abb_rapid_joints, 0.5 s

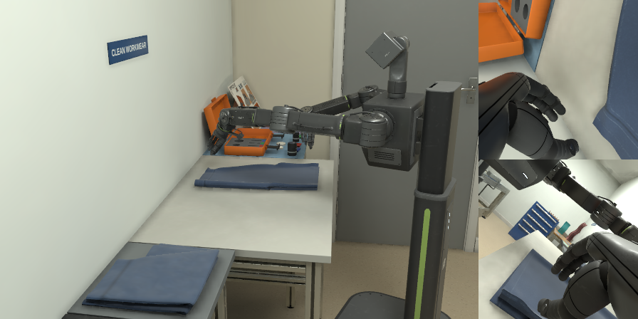R joints 88 52 -106 82 164 -81 -106, 449 -165 91, -25 50 -83, -36 74 56, 32, tips 13 17 104, 17 61 105, 4 61 105, -10 61 102, -23 63 91. L joints 94 9 -111 33 108 -43 -56, 766 129 91, 42 40 -82, -43 88 21, 31, tips 12 -18 104, 17 -61 105, 4 -61 105, -10 -62 102, -23 -63 92. Torso joints 647. Base. Camera -401 1776 706, 51 -81 -31, -85 -53 -2
T_ROB_R: MoveAbsJ [87.9,52.3,-105.8,82.5,164.0,-80.6,-105.6], vmax, fine, tool0;
T_ROB_R: g_MoveTo 31.6;
T_ROB_R: Set_thumb [12.6,17.2,104.2];
T_ROB_R: Set_index [17.3,61.5,104.9];
T_ROB_R: Set_middle [3.8,61.5,105.4];
T_ROB_R: Set_ring [-10.4,61.0,101.7];
T_ROB_R: Set_little [-22.8,63.3,91.5];
T_ROB_L: MoveAbsJ [93.7,8.7,-111.3,32.5,107.8,-43.1,-55.7], vmax, fine, tool0;
T_ROB_L: g_MoveTo 31.1;
T_ROB_L: Set_thumb [12.3,-17.6,104.5];
T_ROB_L: Set_index [17.4,-61.2,105.2];
T_ROB_L: Set_middle [3.5,-61.3,105.2];
T_ROB_L: Set_ring [-10.4,-61.5,102.1];
T_ROB_L: Set_little [-23.2,-63.2,91.5];
Set_torso [647.4];
Set_base [0.0,0.0,0.0];

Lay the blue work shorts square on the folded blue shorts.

T_ROB_R: MoveAbsJ [87.9,52.2,-105.8,82.3,164.1,-80.6,-105.7], vmax, fine, tool0;
T_ROB_R: Set_thumb [12.6,17.3,104.2];
T_ROB_R: Set_index [17.1,61.7,105.5];
T_ROB_R: Set_middle [4.0,62.0,105.3];
T_ROB_R: Set_ring [-10.4,61.1,101.6];
T_ROB_R: Set_little [-22.8,63.3,91.4];
T_ROB_L: MoveAbsJ [93.5,8.5,-111.2,32.1,107.9,-43.2,-56.1], vmax, fine, tool0;
T_ROB_L: g_MoveTo 31.2;
T_ROB_L: Set_thumb [12.2,-17.7,104.5];
T_ROB_L: Set_index [17.6,-62.0,105.3];
T_ROB_L: Set_middle [3.5,-61.2,105.3];
T_ROB_L: Set_ring [-10.4,-61.6,102.0];
Set_base [-12.7,-79.0,14.6];
